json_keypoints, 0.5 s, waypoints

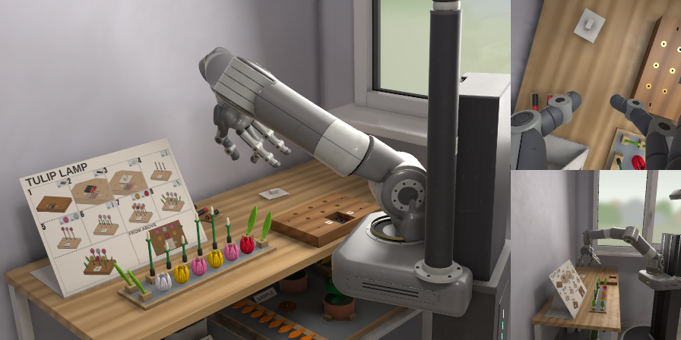R 587 -272 992, -3 -31 -95, -100 10 0, 39, tips 0 -32 176, 30 123 159, 0 30 178, -30 123 159. Base. Camera -342 1381 1608, 45 -83 -33, -89 -46 -6
{"arm": {"points": [590.3, -235.2, 1106.1, 616.0, -275.3, 992.1, 557.0, -269.5, 992.2], "thumb": [0.0, -32.4, 175.9], "index": [30.3, 122.7, 158.8], "middle": [0.0, 30.2, 178.1], "ring": [-30.3, 122.7, 158.8]}, "base": [0.0, 0.0, 0.000]}

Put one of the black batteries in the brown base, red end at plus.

{"arm": {"points": [619.9, -233.6, 1094.6, 638.6, -269.2, 979.4, 594.7, -264.9, 979.3], "thumb": [0.0, -22.4, 172.9], "index": [30.3, 123.2, 158.3], "middle": [0.0, 15.7, 173.6], "ring": [-30.3, 123.2, 158.4]}, "base": [0.1, 0.0, 0.001]}
